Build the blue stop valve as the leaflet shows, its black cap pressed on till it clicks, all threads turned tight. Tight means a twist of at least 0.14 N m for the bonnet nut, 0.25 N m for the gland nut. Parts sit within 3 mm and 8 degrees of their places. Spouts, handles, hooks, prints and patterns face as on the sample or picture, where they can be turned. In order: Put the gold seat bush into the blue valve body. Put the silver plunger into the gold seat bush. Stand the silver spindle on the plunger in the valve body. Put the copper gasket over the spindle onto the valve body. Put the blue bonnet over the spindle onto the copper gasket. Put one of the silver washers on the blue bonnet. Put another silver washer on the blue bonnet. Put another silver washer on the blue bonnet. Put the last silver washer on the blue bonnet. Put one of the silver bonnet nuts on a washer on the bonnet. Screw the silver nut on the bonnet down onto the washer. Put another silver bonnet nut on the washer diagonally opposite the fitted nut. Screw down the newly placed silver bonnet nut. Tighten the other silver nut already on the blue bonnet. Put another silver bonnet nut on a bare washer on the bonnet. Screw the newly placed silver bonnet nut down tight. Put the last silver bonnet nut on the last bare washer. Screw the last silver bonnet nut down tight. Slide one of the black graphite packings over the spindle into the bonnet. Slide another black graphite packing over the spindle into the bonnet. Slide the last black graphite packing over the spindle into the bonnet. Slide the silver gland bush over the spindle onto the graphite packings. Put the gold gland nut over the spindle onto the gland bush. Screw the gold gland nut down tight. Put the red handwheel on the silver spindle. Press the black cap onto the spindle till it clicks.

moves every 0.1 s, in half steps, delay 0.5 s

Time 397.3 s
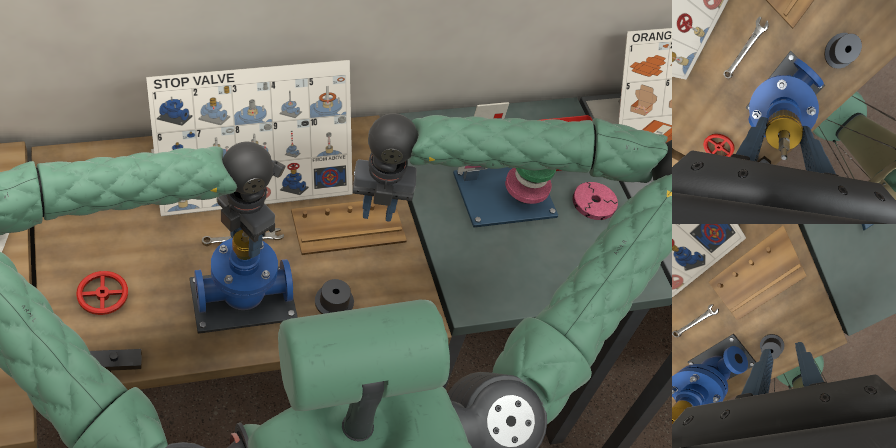C552 R555863535500600500600500491033e677793512 L493866516500600500564500423046e378798465

L499498496500394500500
L501496496500386500500e510476501
L501498496500382500500
L500496498500380500500e512472500
L498498498500380500500
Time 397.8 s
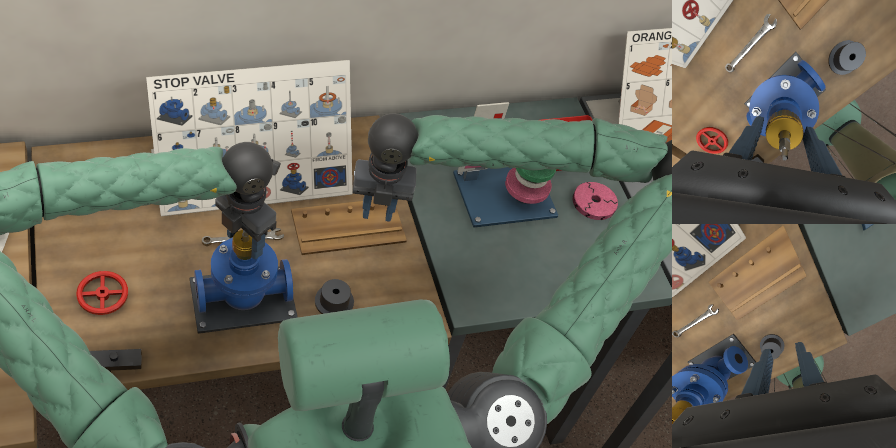C552 R555863536500600500600500491033e677793512 L492867516500600500583500445055e378797465

L500496498500382498500e510472497
L500498498500382498500
L498496500502380500500e514470498
L498498498500380500500
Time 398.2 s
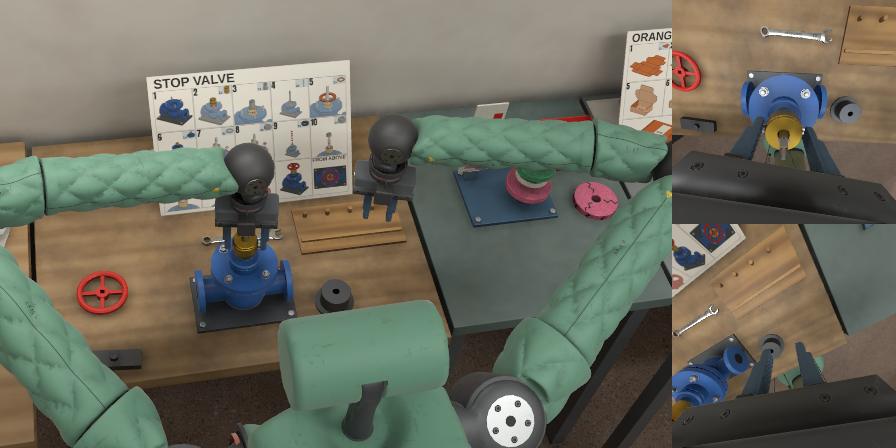C552 R555863535500600500600500491033e678793512 L493867516500600500597500524055e380791464

L500498498500380500500e516470500
L500498498500380500500
L500496498500384500500e518466498
L498496496500382500500
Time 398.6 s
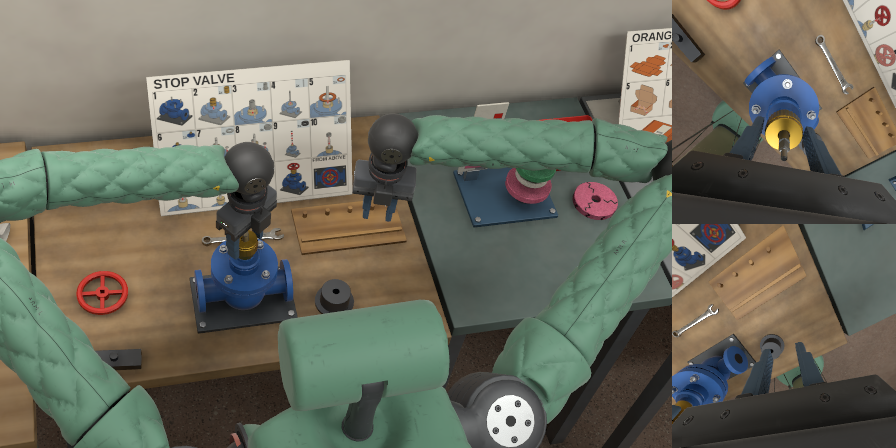C552 R555863536500600500600500491033e678793512 L493866516500600500537500593055e382784463

L498496496502380500500e520462495
L498498496502380500500
L500496498500382500500e526460497
L500498498500380500500
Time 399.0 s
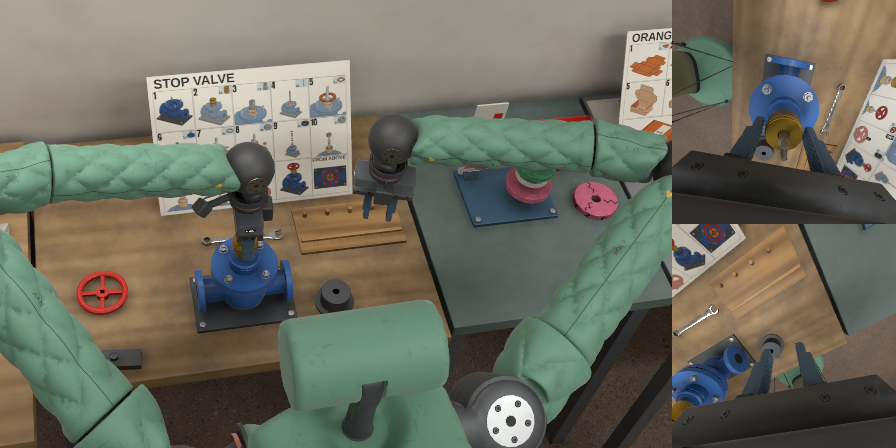C552 R555863536500600500600500491033e678793512 L493867516500600500464500593055e385776461

L498496498500380500500e532456496
L498498496500382500500
L498498496500390500500
L499498496500406500486e532466500
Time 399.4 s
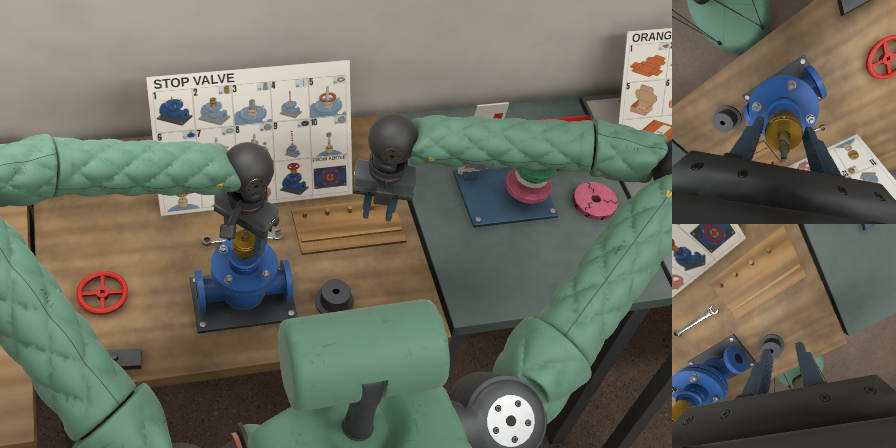C552 R555863535500600500600500491033e678793512 L493867516500600500406500535055e389767459

L500496498502442500500
L500496498500486500500
L498498498500538500500
L498498498500582500500
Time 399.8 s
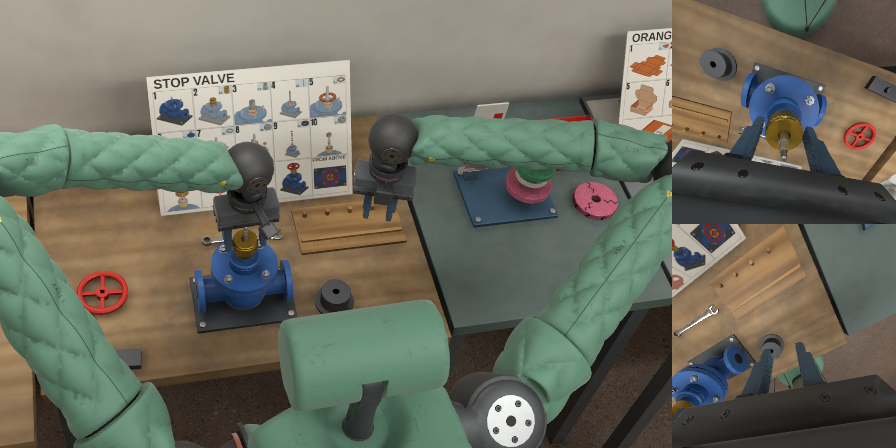C552 R555863535500600500600500491033e678793512 L493867516500600500411500454055e395758457

L498498498500606500500e471554522
L498498498500616500493
L500498498500622500504e475558521
L500498498500622500500
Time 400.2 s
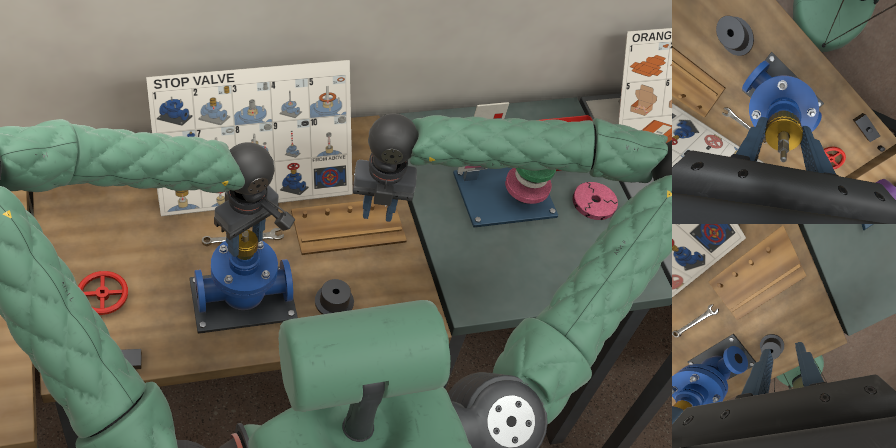C552 R555863535500600500600500491033e677793512 L493866516500600500419500442046e396755456

L500498498500622500500e478554519
L500498498500620500500
L500498498500620500500e480550517
L500498498500622498500
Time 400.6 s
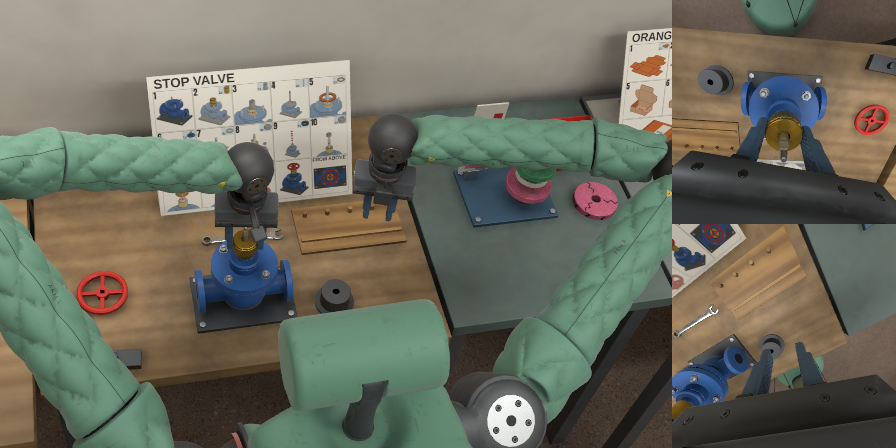C552 R555863536500600500600500491033e677793512 L493867516500600500401500516046e390765458

L500498498500618498500e486546514
L500498498500618498500
L500498498500620500500e490544515
L500498498500622500500
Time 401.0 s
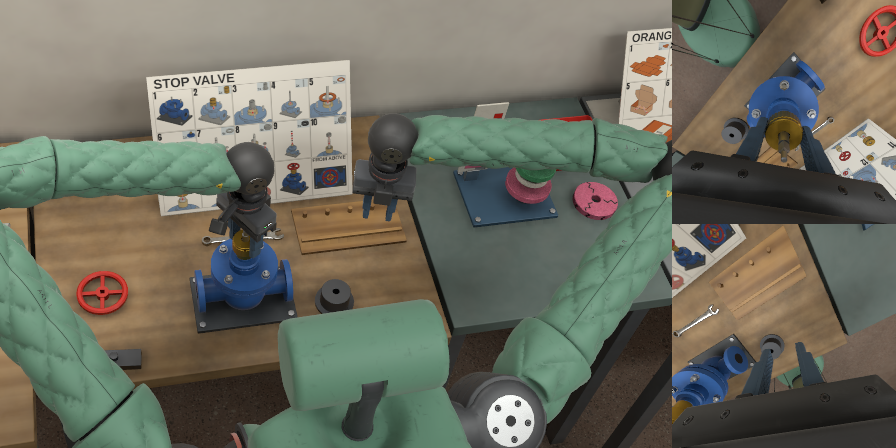C552 R555863536500600500600500491033e678793512 L492867516499600500448500585046e385775461

L502498498500618500500e490542513
L499498496500618500500
L499498496500620500500e496538513
L499498496500618500500
